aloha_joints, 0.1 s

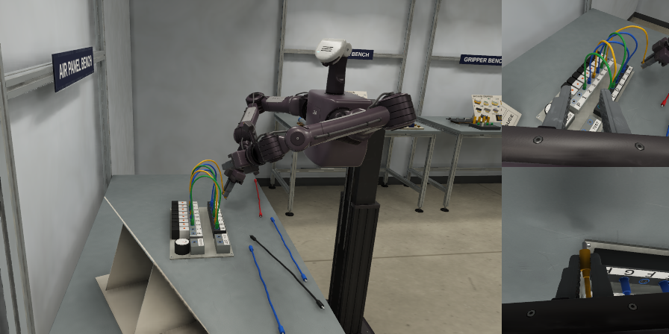R joints 85 51 -111 121 -54 -36 136, 451 -158 68, 42 6 -90, -24 97 -4, 12. L joints 13 113 -27 110 -4 47 -96, 498 311 346, 44 -76 -47, -87 -50 0, 33. Torso joints 772. Base. Camera 678 1581 742, -18 -94 -30, -98 17 5
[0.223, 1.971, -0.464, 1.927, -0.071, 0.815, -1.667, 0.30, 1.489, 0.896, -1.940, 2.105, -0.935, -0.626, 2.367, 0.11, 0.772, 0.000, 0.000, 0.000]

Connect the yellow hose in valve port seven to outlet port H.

[0.224, 1.970, -0.466, 1.927, -0.070, 0.815, -1.668, 0.30, 1.457, 0.806, -1.921, 2.079, -0.887, -0.841, 2.532, 0.00, 0.772, 0.000, 0.000, 0.000]
